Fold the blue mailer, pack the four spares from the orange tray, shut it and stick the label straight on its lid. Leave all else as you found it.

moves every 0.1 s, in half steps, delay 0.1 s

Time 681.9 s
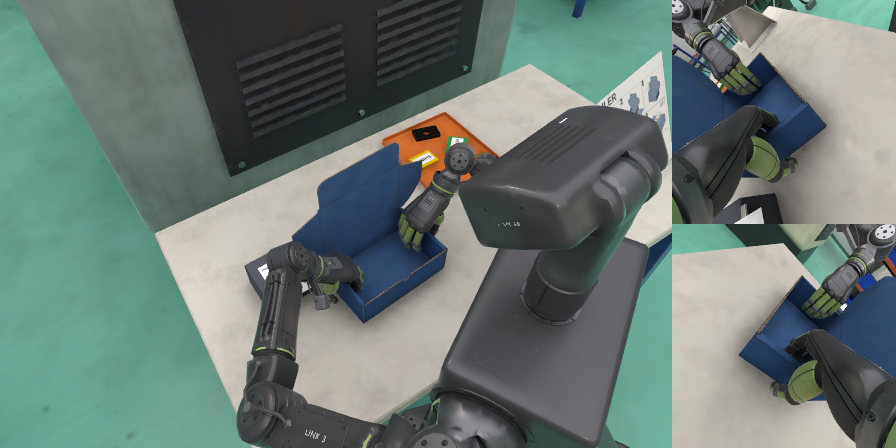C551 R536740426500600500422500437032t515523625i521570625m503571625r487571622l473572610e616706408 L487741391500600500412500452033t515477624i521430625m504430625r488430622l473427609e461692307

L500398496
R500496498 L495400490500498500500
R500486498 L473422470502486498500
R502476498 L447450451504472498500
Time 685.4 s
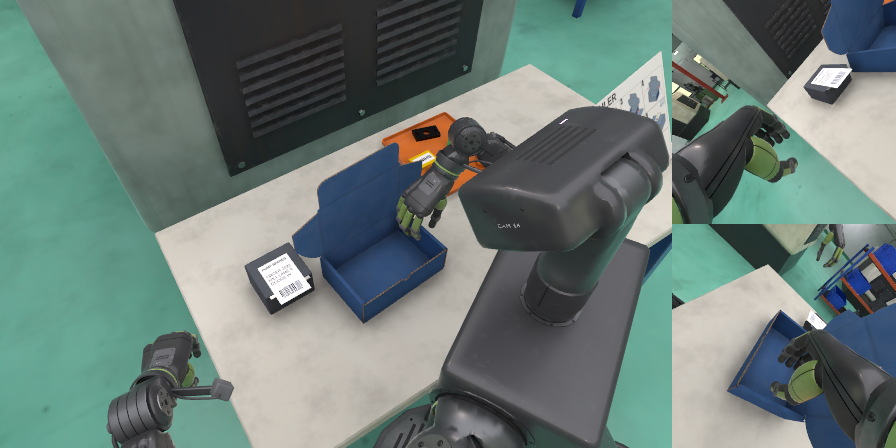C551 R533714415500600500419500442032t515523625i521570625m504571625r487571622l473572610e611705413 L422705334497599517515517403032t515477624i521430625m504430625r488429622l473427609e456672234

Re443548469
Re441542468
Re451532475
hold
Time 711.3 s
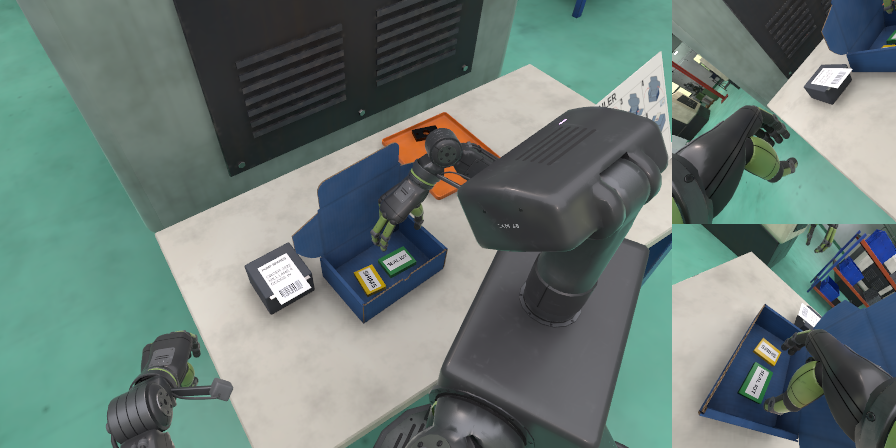C551 R520719415500600500414500449082t515498624i524596625m507596625r490540566l479539559e603707416 L422704334497599517515517403032t515477624i521430625m504430625r488429622l473427609e456672234

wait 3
R519498514500514500500t500506500i500489500m500489500
R537496527500530500500
R545494532500538500500i500495500m500495500
R543494532500538500500t500505500i500497500m500497500
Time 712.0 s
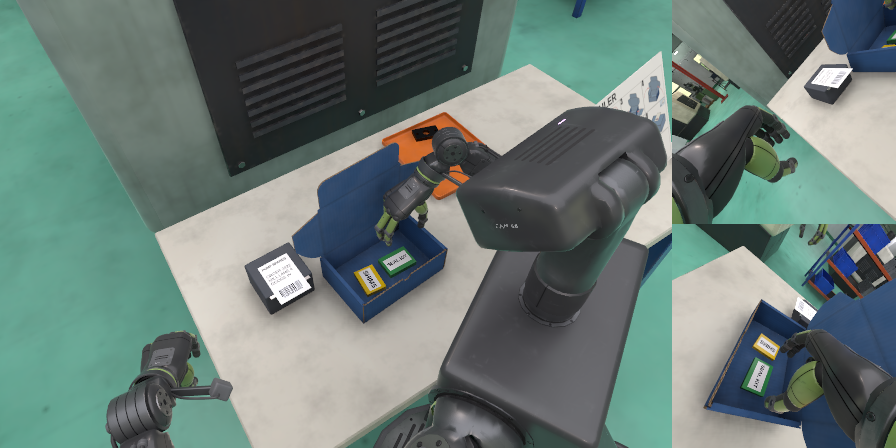C551 R524719418500600500409500459070t515502624i524587625m507588625r490540566l479539559e607707414 L422704334497599517515517403032t515477624i521430625m504430625r488429622l473427609e456672234

R541496530500536500500t500501500i500499500m500499500
R541496530500536500500t500505501i499496500m500496500r500500499
R543496532500536500500t500503500i500499500m500499500r500500501
R543496532500538500500t500507500i500497500m500497500r500500499e518510462
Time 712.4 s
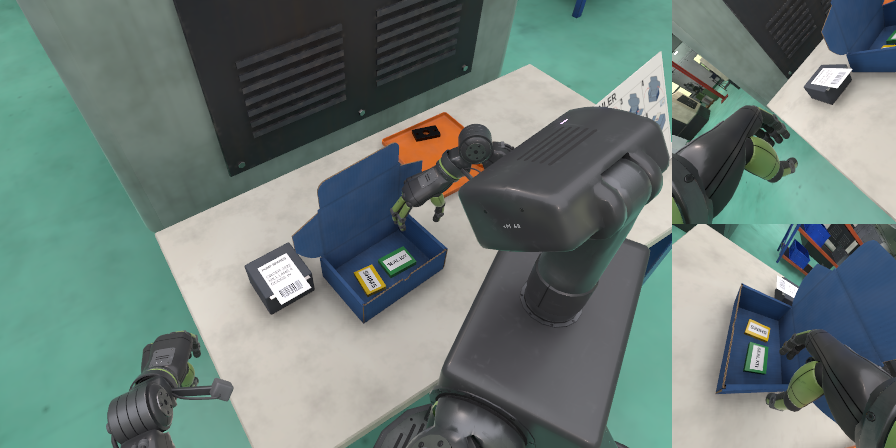C551 R533718425499600500401499485064t515506624i524585625m507585625r490540566l479539559e615708406 L422704334497599517515517403032t515477624i521430625m504430625r488429622l473427609e456672234

R543496530500538498500t500501500i500501500m500501500r500500501e513510465
R543494532500536498500
R541494532500536500500t500498500
R541496532500536500500
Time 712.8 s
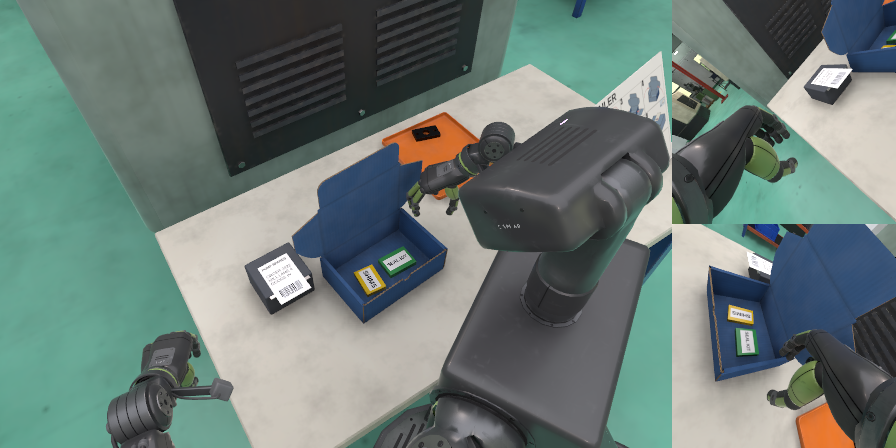C551 R542718432500600500401500513059t515510625i524584625m507584625r490540566l479539559e618710398 L422704334497599517515517403032t515477624i521430625m504430625r488429622l473427609e456672234

R539496534502536498500
R538496539502536498500
R534498545500538500500
R529502555500538500500
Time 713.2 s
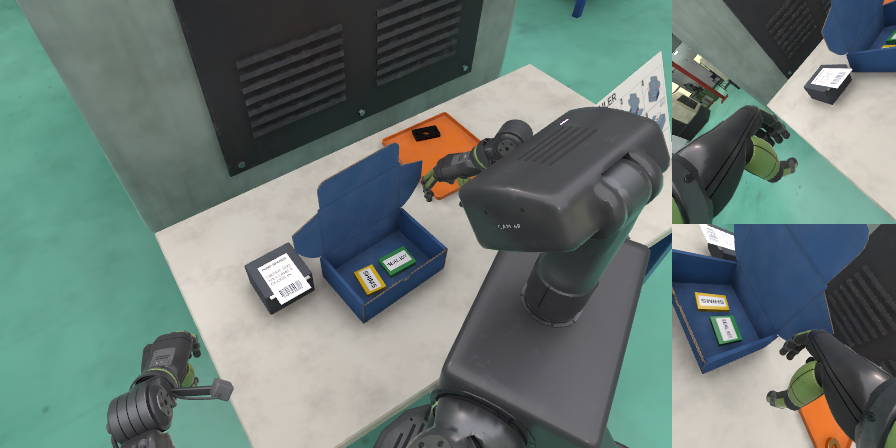C551 R550717440500600500408500539061t515509625i524585625m507585625r490540567l479539559e620710393 L422704334497599517515517403032t515477624i521430625m504430625r488429622l473427609e456672234

R519504571500536500500
R510508583500536500500
R499510593500534500500
R491512599502532500500
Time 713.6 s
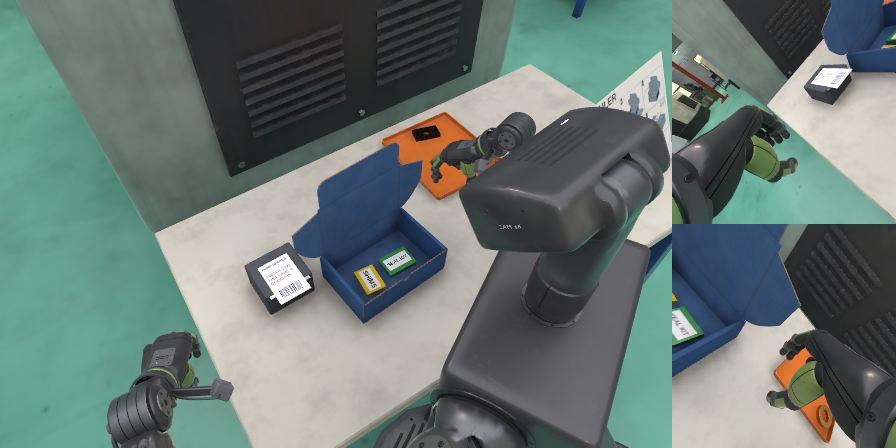C551 R555718454500600499423500563061t515509625i524585625m507585625r490540567l479539559e618711396 L422704334497599517515517403032t515477624i521430625m504430625r488429622l473427609e456672234

R486514604502530500500
R486514604502530500500
R488512604502532500500
R488512602502532500500
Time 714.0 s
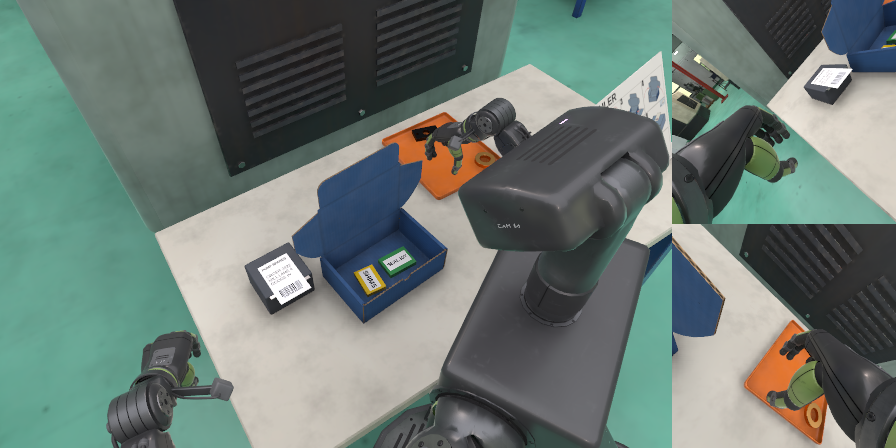C551 R552722477500600499439500579061t515509625i524585625m507585625r490540567l479539559e610709408 L422704334497599517515517403032t515477624i521430625m504430625r488429622l473427609e456672234

R488512602502530500500
R488512604502530500500
R488514604502530502500
R490516601502528502500
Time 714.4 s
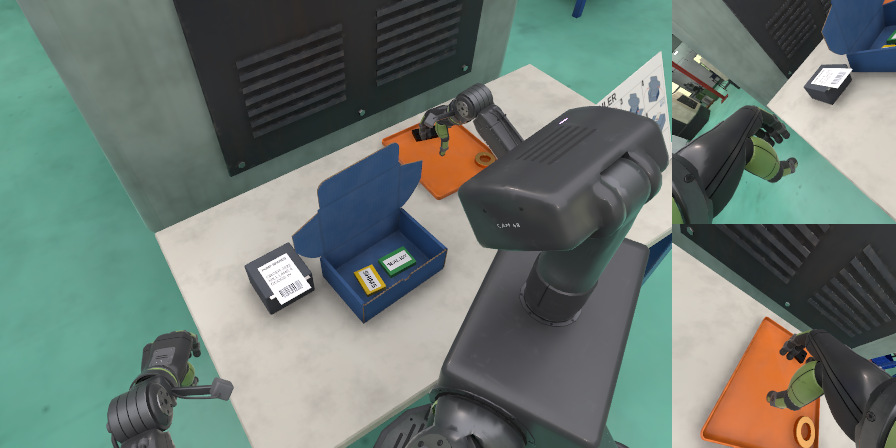C551 R550725499500600499459501591061t515509625i524585625m507585625r490540567l479539559e600704420 L422704334497599517515517403032t515477624i521430625m504430625r488429622l473427609e456672234

R493522599502524500500
R499530597502516500500
R505536590504508500500
R510540579504504500500
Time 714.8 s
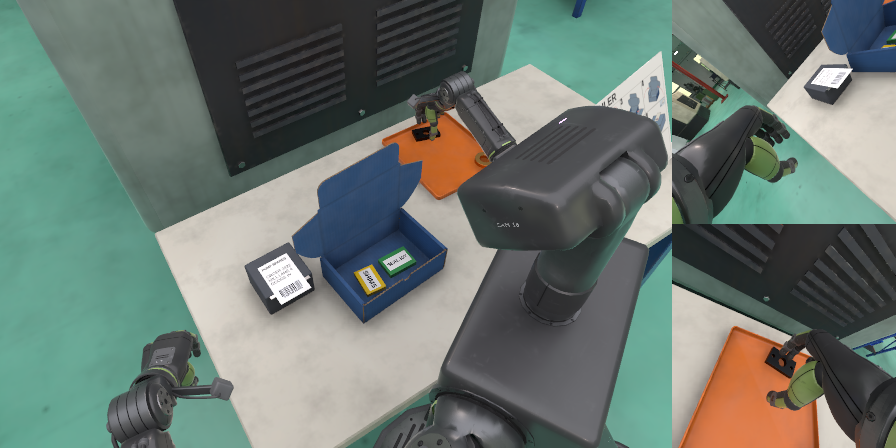C551 R548731521500600499475501597061t515509625i524585625m507585625r490540567l479539559e588697431 L422704334497599517515517403032t515477624i521430625m504430625r488429622l473427609e456672234

R509530553
R504510522
hold
hold
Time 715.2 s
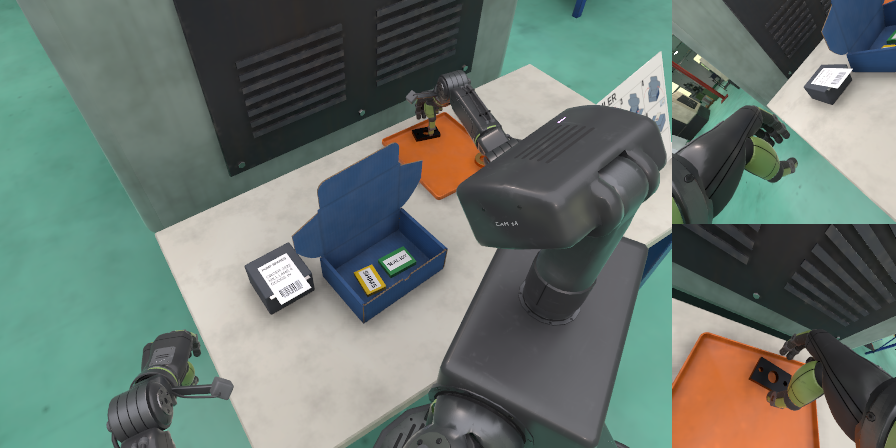C551 R550737532500600499477501597061t515509625i524585625m507585625r490540567l479539559e579689437 L422704334497599517515517403032t515477624i521430625m504430625r488429622l473427609e456672234

hold
R500498498
Rm500499500
R506500497t500505500i500497500m500497500r500500499
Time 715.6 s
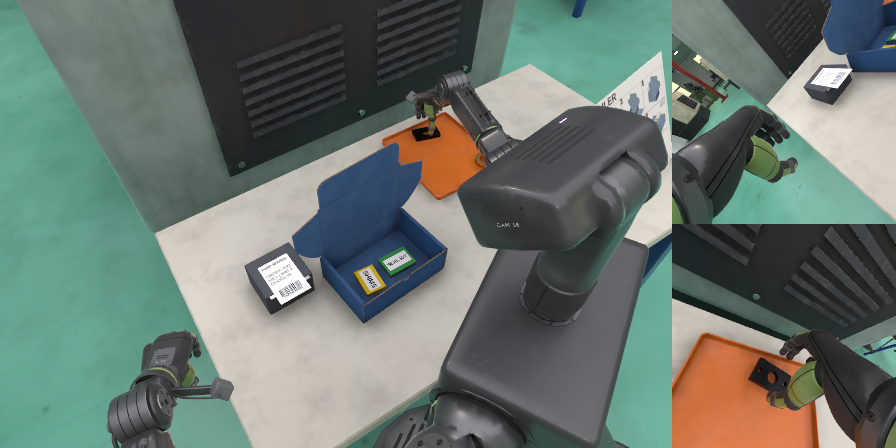C551 R550737532500600500477500597061t515509625i524585625m507585625r490540567l479539559e579690437 L422704334497599517515517403032t515477624i521430625m504430625r488429622l473427609e456672234

R510502497t500504500i500496500m500496500
R512502499t500507500
R512506499t500501500i500499500m500499500
R510518497t500508499i500496500m500496499r500500499l500500499
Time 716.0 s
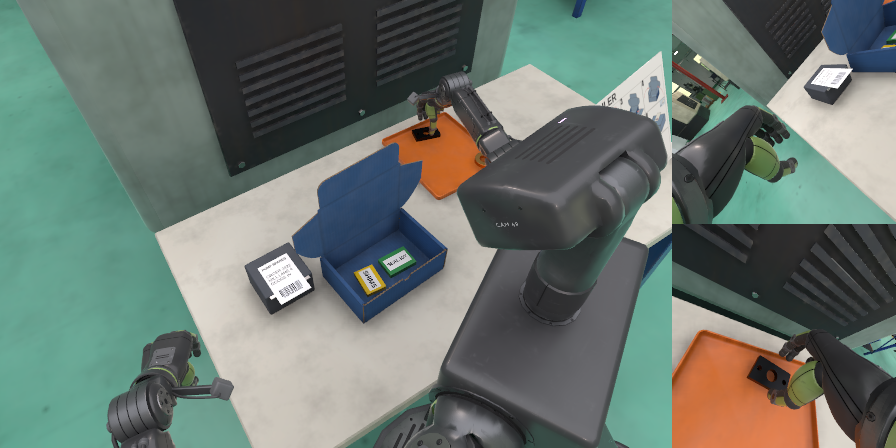C551 R551738533500600500477500597053t515513625i524581625m507581625r490540566l479539559e580690437 L422704334497599517515517403032t515477624i521430625m504430625r488429622l473427609e456672234

R508530497t500498500i500499500m499500500r500500501l500499500
R506532497
R502526498m500502500r500500501l500500501
Ri500501500
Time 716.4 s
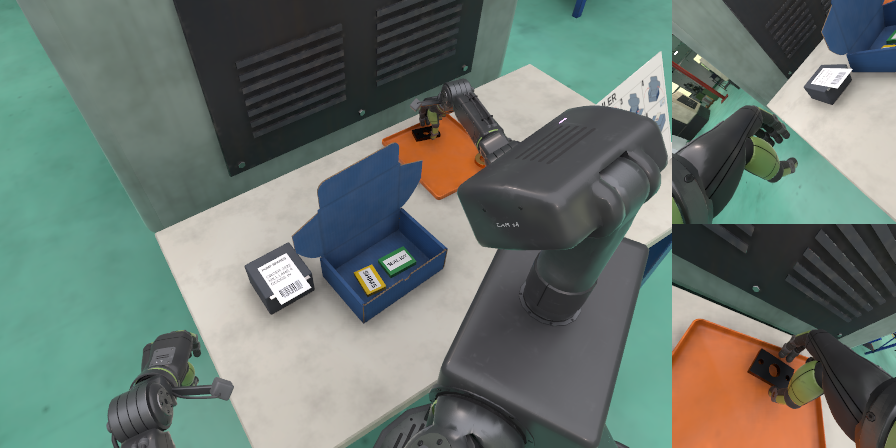C551 R553744533500600500477500597050t515515624i524580625m506580625r490540566l479539559e580690436 L422704334497599517515517403032t515477624i521430625m504430625r488429622l473427609e456672234

R502504496
hold
hold
R500502498t500505500i500495500m500496501
R500500498
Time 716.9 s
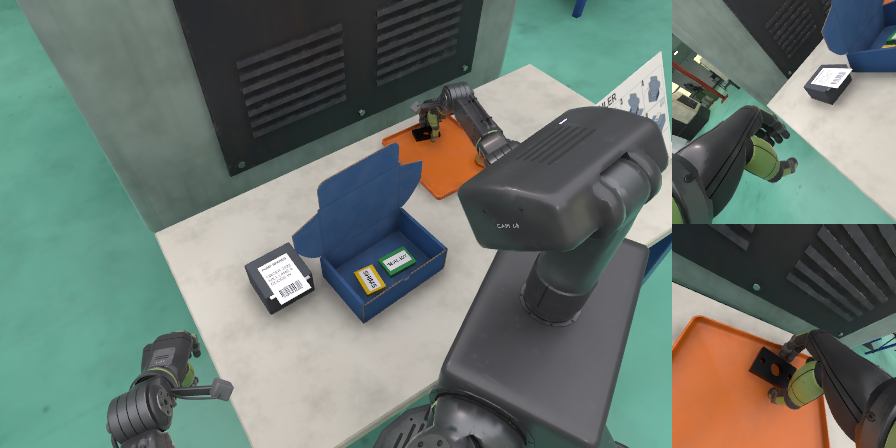C551 R553745533500600500477500597052t515513624i524580625m506581625r490540567l478539560e579690437 L422704334497599517515517403032t515477624i521430625m504430625r488429622l473427609e456672234

Ri500495500m500495500
Rt500505500i500495500m500494500
R502498498t500505500i500499500m500494500
Rm500495500
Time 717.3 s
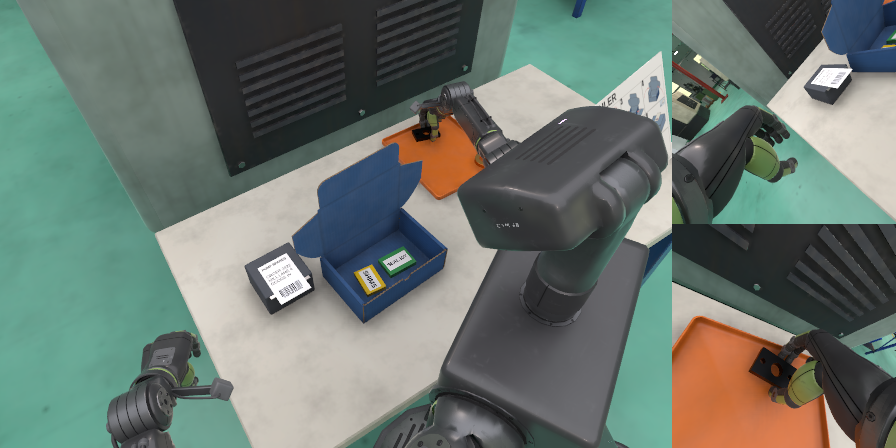C551 R553745533500600500477500597043t515516625i524575626m506574626r490540567l478539560e579690437 L422704334497599517515517403032t515477624i521430625m504430625r488429622l473427609e456672234

Rt500501500i500499500m500499500
Rt501508498i500495499m500496498r500500498l500500499
Rt501515497i499492498m500493497r500500497l501500497
Rt501520496i499490498m500490497
Rr500500497l501501497
Rr500500497l501500497
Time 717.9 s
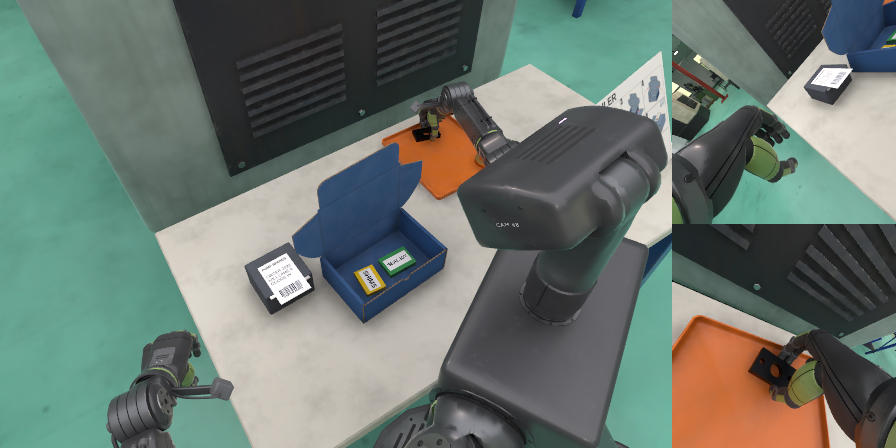C551 R553745532500600500477500597039t515518624i523573625m506572625r490540564l479539558e579690437 L422704334497599517515517403032t515477624i521430625m504430625r488429622l473427609e456672234

Rr500500497
Rr500500497l500500498
R500496496
Rr500501497l500500498
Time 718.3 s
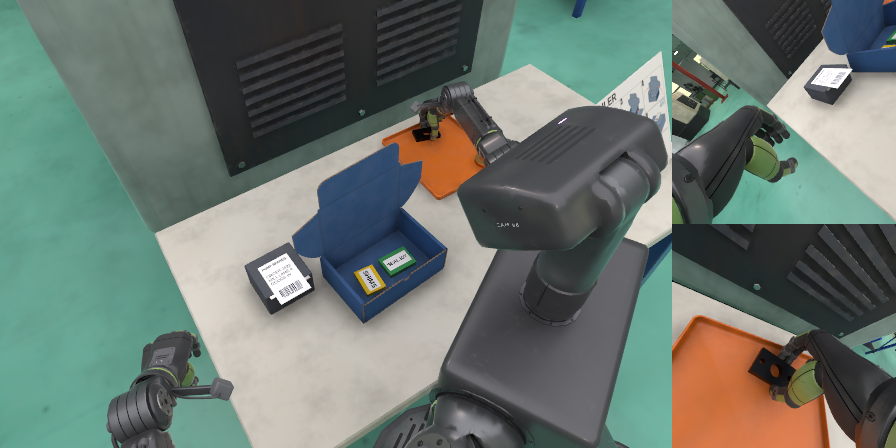C551 R553745533500600500477500597039t515518624i524572625m507572625r490540561l479539555e579690437 L422704334497599517515517403032t515477624i521430625m504430625r488429622l473427609e456672234

hold
Rl500501498
R502482498r499501498
R502454496
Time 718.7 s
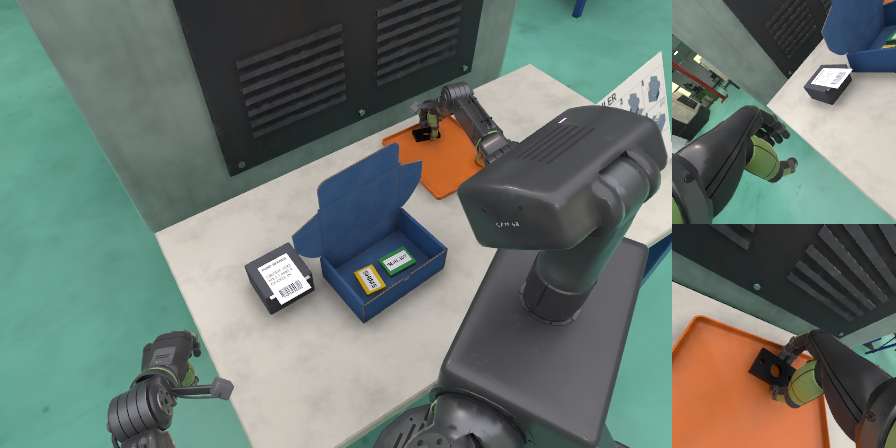C551 R553745532500600500477500597039t515518624i524572625m507572625r490541558l479540552e579691436 L422704334497599517515517403032t515477624i521430625m504430625r488429622l473427609e456672234

R499432486
R495430464r500502499l500501499
R492442438500498502500
R492450414500494502500
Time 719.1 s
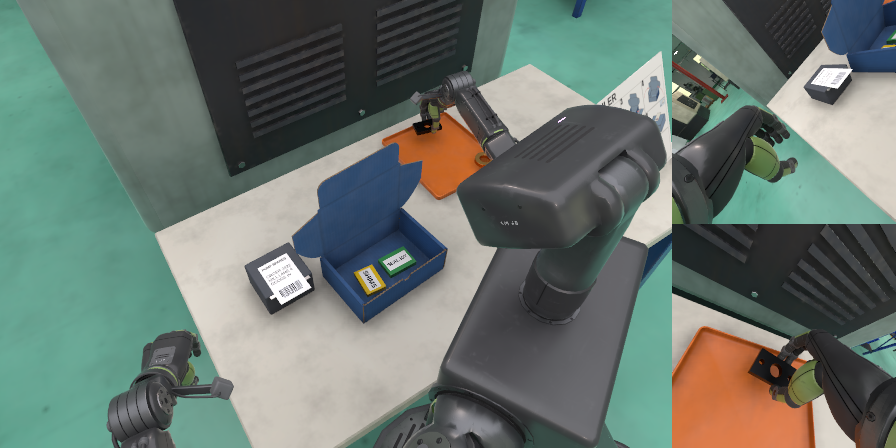C551 R552736531500600500477500597039t515518624i524572625m507572625r490541557l478541552e585693435 L422704334497599517515517403032t515477624i521430625m504430625r488429622l473427609e456672234

R494462400498488500500e552544453
R500470394498480500500e549540449
R504476393498474500500
R508478393498470500500
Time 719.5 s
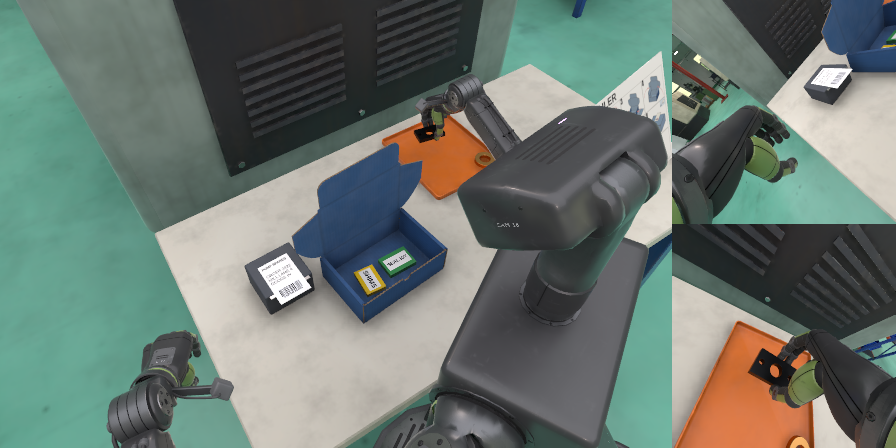C551 R551727510500600501469499595039t515518624i524572625m507572625r490543556l478542551e596702424 L422704334497599517515517403032t515477624i521430625m504430625r488429622l473427609e456672234

R510480391498468500500
R510480391498468500500
R508482393498468500500
R508482393498468500500
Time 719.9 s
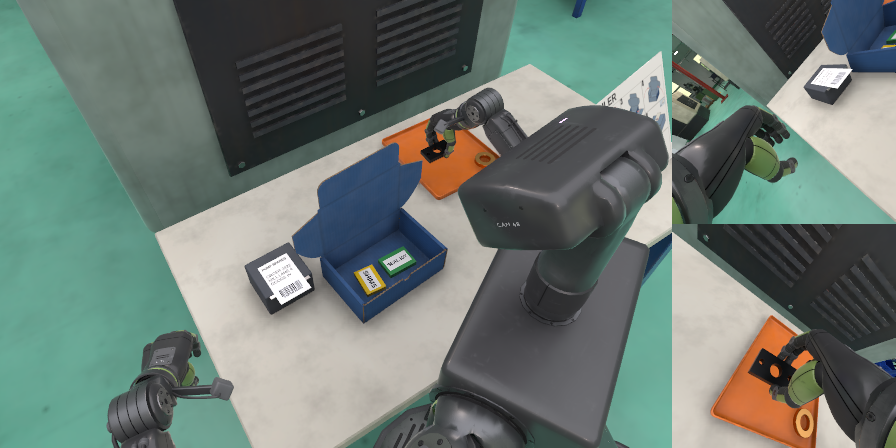C551 R553723487500600501449499586039t515518624i524572625m507572625r490543556l478542551e607707413 L422704334497599517515517403032t515477624i521430625m504430625r488429622l473427609e456672234

R508482393498468500500
R508482393498468500500
R506482391498468500500
R502482393500466500500
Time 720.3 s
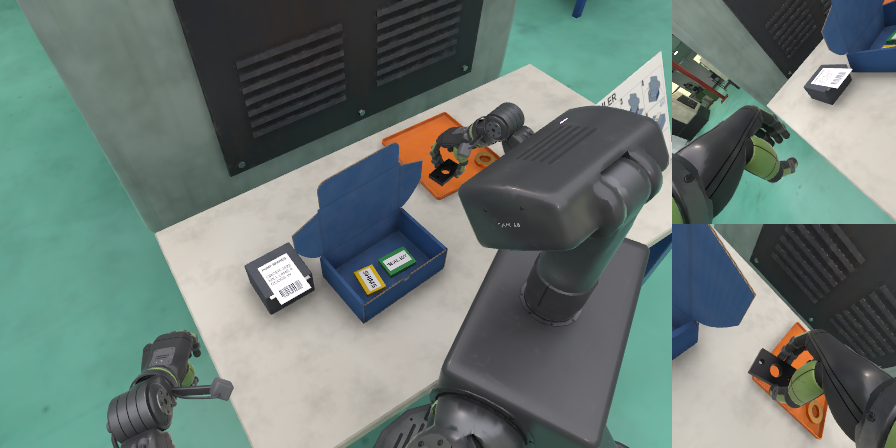C551 R554719465500600501430499572039t515518624i524572625m507572625r490543556l478542551e616710401 L422704334497599517515517403032t515477624i521430625m504430625r488429622l473427609e456672234

R490484400500464500500
R473488410498462500500
R457494424498462500500
R444496435498462500500
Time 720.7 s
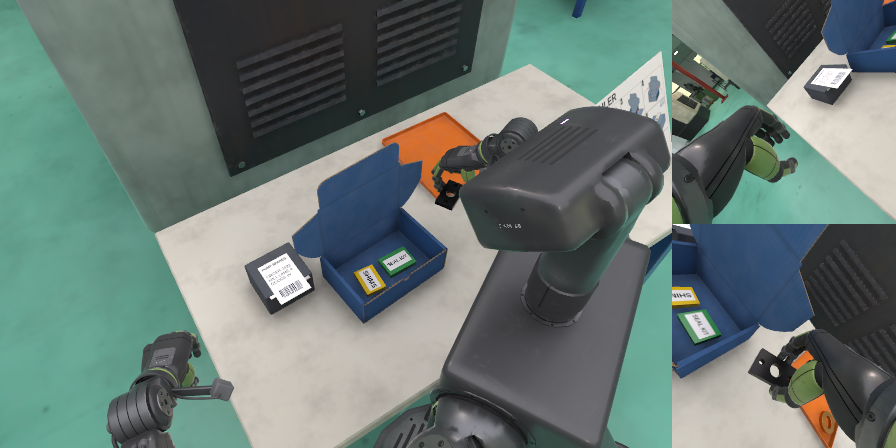C551 R553717446500600501416499554039t515518624i524572625m507572625r490543556l478542551e621710392 L422704334497599517515517403032t515477624i521430625m504430625r488429622l473427609e456672234

R436498442498462500500
R435498446498462500500
R433498448500462500500e468502541
R431498448500462502500e460502544
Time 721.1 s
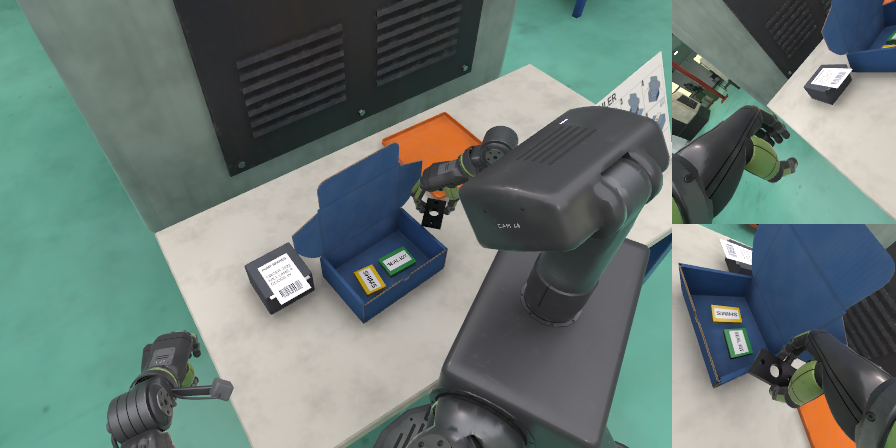C551 R539717430501600500403501525039t515518624i524572625m507572625r490543556l478542551e618709398 L422704334497599517515517403032t515477624i521430625m504430625r488429622l473427609e456672234

R431498446498462502500e458500548
R433498446498464500500e452498549
R433496448500464500500e444502548
R433496448500464502500
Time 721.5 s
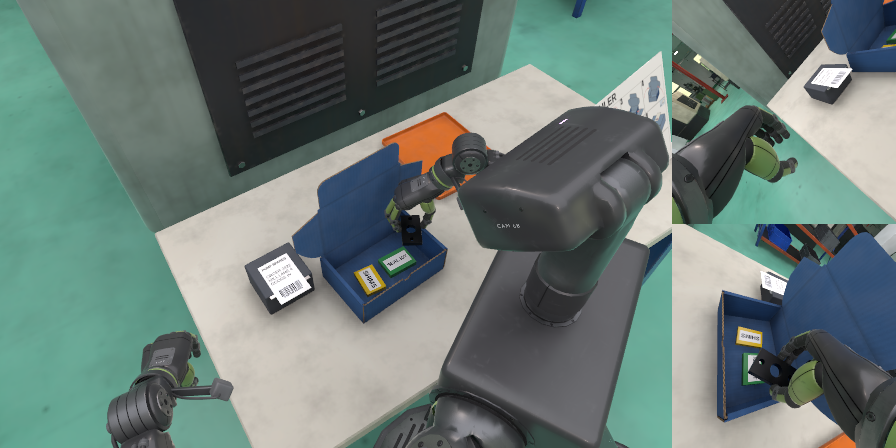C551 R524717419501600500400501498039t515518624i524572625m507572625r490543556l478542551e609709408 L422704334497599517515517403032t515477624i521430625m504430625r488429622l473427609e456672234

R433498448498462502500
R433500446498462502500
R439518454500468502500
R452548464500474502500
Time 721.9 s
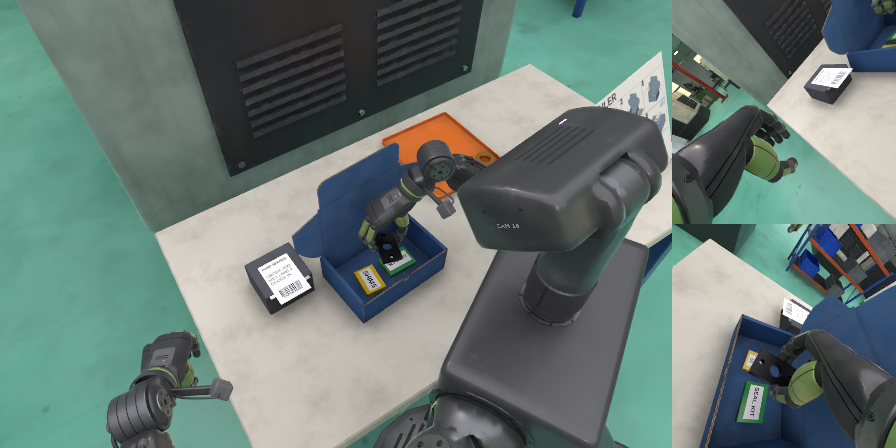C551 R510718408501600500405501470039t515518624i524572625m507572625r490543556l478542551e594709417 L422704334497599517515517403032t515477624i521430625m504430625r488429622l473427609e456672234

R472574477498484502500e495524468
R489588489e518526458
R500580498t503519496
R502554502
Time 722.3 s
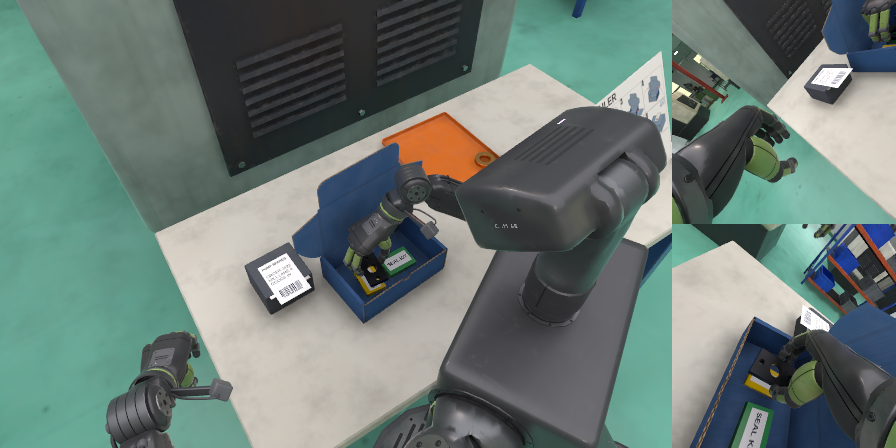C551 R503732403501600500409501458039t515518624i524572625m507572625r490543556l478542551e591714412 L422704334497599517515517403032t515477624i521430625m504430625r488429622l473427609e456672234

R502526502
R500508500
hold
hold
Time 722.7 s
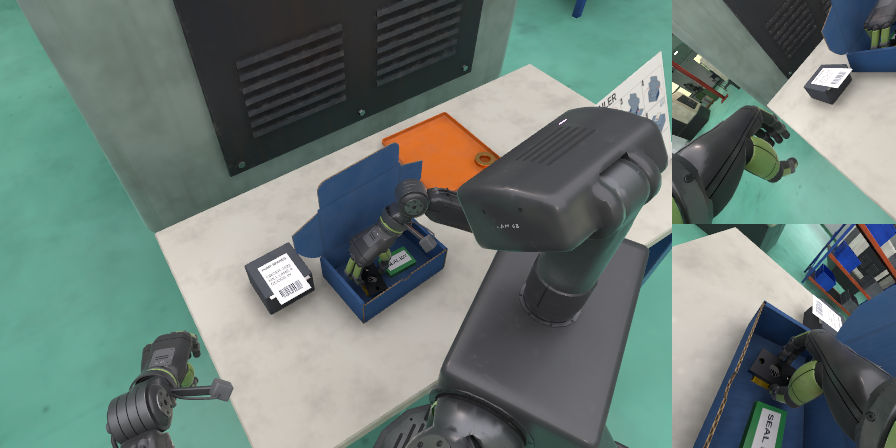C551 R503740403500600500409500458039t516518624i524573625m507572625r490543556l478542551e594715409 L422704334497599517515517403032t515477624i521430625m504430625r488429622l473427609e456672234

hold
Rt500519496m499491497
hold
R504498502
hold
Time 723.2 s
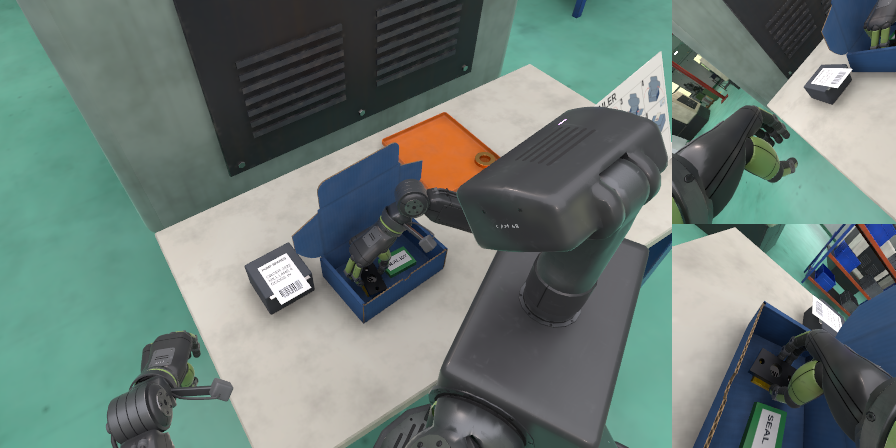C551 R503740403500600500409500458039t515518624i524573625m506572625r490543556l478542551e594715409 L422704334497599517515517403032t515477624i521430625m504430625r488429622l473427609e456672234

hold
hold
R502500500t501510499i500496500m500495499
Rt500501500i500499500m500499500
R502482498t500498500i500502500m500502500
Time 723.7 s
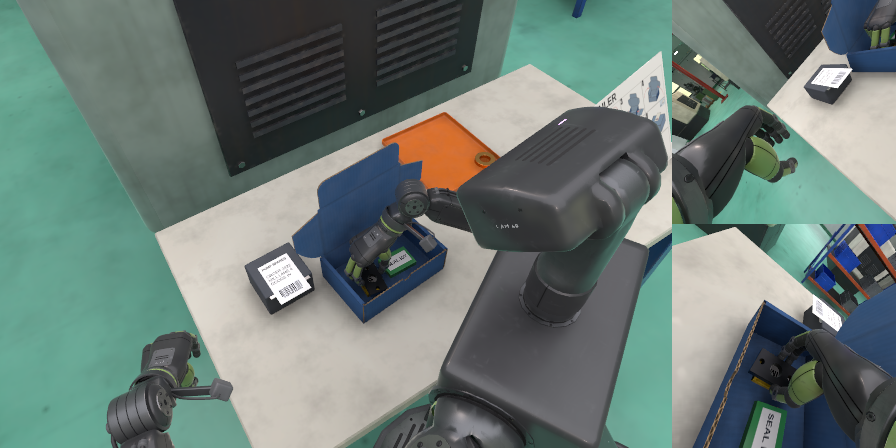C551 R503741403500600500409500458039t515518624i524573625m506572625r490543556l478542551e594715409 L422704334497599517515517403032t515477624i521430625m504430625r488429622l473427609e456672234

R502454498t500496500i500504500m500504500
R504424500t500491500i500511500m500512500r500499502l500499501
R509408505500502500500t500490500i500512500m500512500r500497503l501497503e471484533
R528418519500512500500t500493500r500498506l501498505e496482524
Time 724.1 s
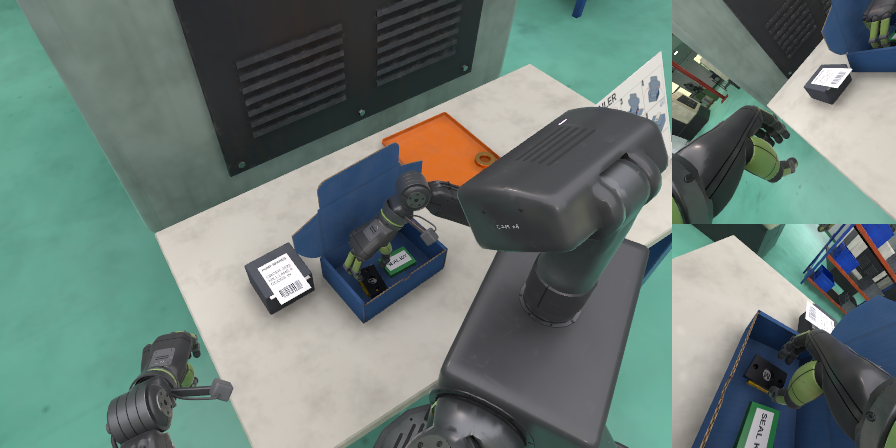C551 R503732403500600500409500458049t515514625i524578626m506577626r490543556l478541551e592713412 L422704334497599517515517403032t515477624i521430625m504430625r488429622l473427609e456672234

R547442534500524500500r500499504e531482513
R563468544500532498500r500500503l500500502e560484496
R569486550500536500500r500500502l500501503e573488481
R571494551500538500500r500500502e575492469
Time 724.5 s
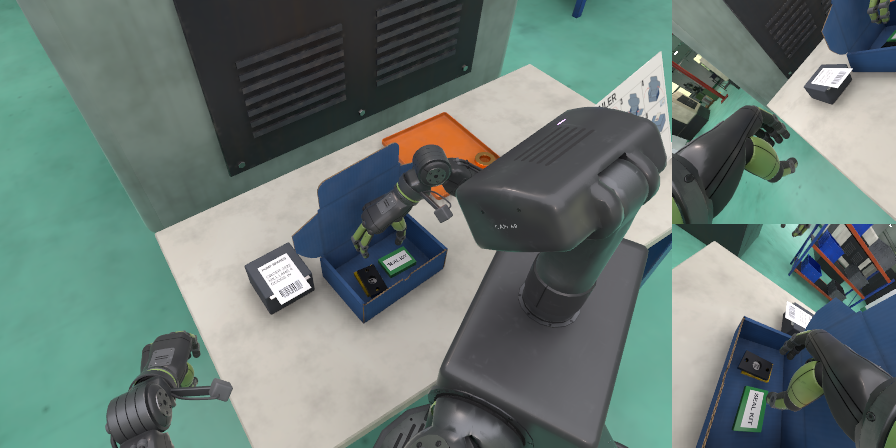C551 R511719410500600500404500473064t515507624i524586625m506586625r490541562l479539556e597710415 L422704334497599517515517403032t515477624i521430625m504430625r488429622l473427609e456672234

R571496551500538500500t500501500r500500502e567494461
R569496552500538498500r500500502l500500501e558496456
R569498552500538498500r500500502e550498455
R569496552500538498500r500500502l500499501e542500454
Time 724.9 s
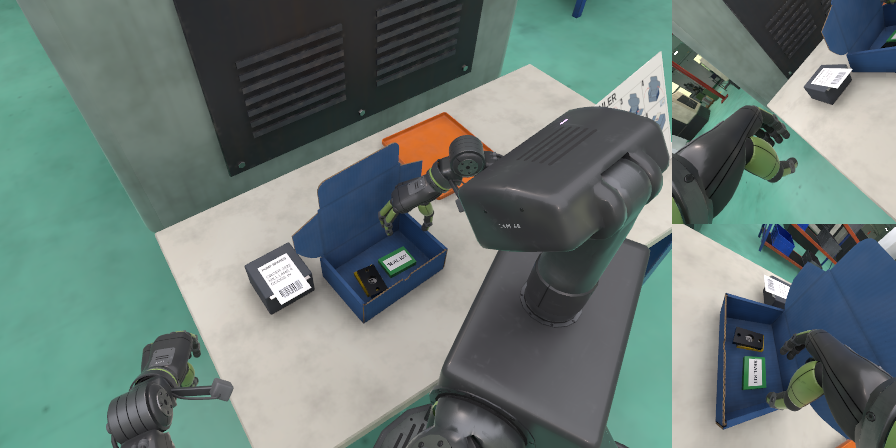C551 R526718421499600500400499501064t515507624i524586625m506586625r490540564l478540558e612709407 L422704334497599517515517403032t515477624i521430625m504430625r488429622l473427609e456672234

R569496552500536500500e534502455
R571496553500538500500
R569496554500538498500
R565498554500538498500
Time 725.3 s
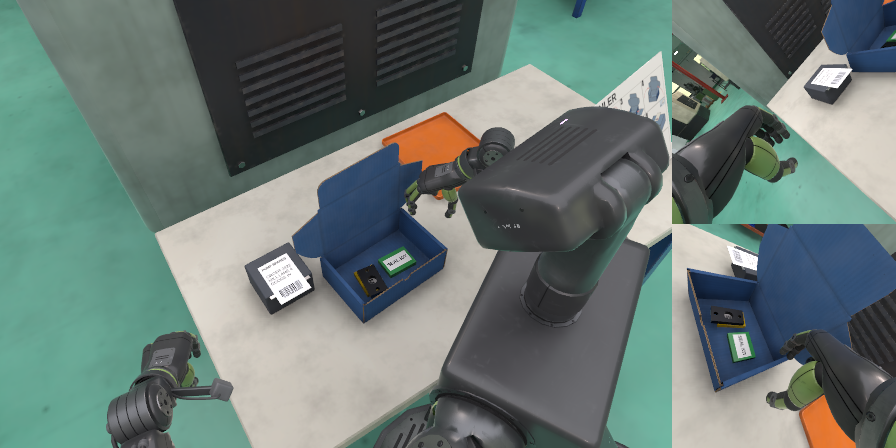C551 R539717430499600500403499525064t515507624i524586625m506586625r490540566l478539559e620709397 L422704334497599517515517403032t515477624i521430625m504430625r488429622l473427609e456672234

R559500553502538500500
R549504554502536500500
R542508556500536498500
R532512559500538498500
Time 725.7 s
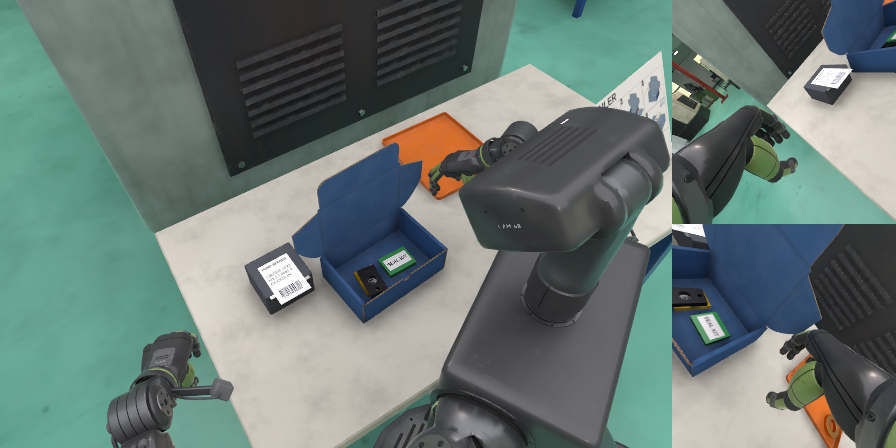C551 R554717443499600500416499554064t515507624i524586625m506586625r490540566l478539559e623709391 L422704334497599517515517403032t515477624i521430625m504430625r488429622l473427609e456672234

R526514562500538500500
R520516562500538500500
R518516561500538500500
R516518561502536500500
